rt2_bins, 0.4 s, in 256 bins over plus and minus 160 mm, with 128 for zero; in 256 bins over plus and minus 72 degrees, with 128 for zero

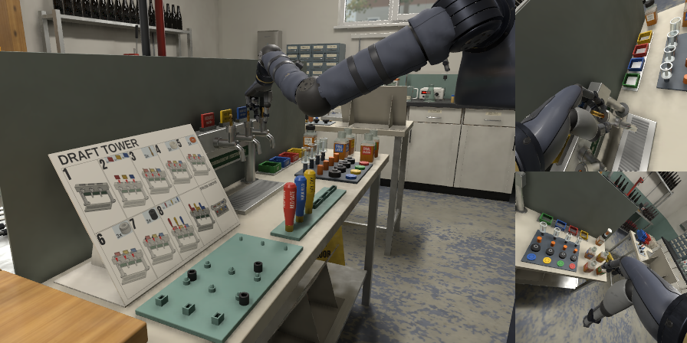R 419 -380 1226, 0 0 -100, 100 0 0, 96, tips 15 -12 123, 21 106 124, 4 106 125, -13 107 122, -28 104 102. L 698 193 1066, 0 0 -100, -94 34 0, 22, tips 16 -27 125, 24 -66 125, 5 -64 125, -10 -40 61, -21 -40 55. Base. Camera -282 1060 1233, 73 -63 -26, -65 -76 0

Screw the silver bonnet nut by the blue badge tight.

0 128 128 128 128 128 128 0 128 128 128 128 128 128 128 128 128 128 128 128 128 128 128 128 128 128 128 127 102 238 128 128 128 128 128 128 128 128 128 128 127 126 128 127 126 128 128 128
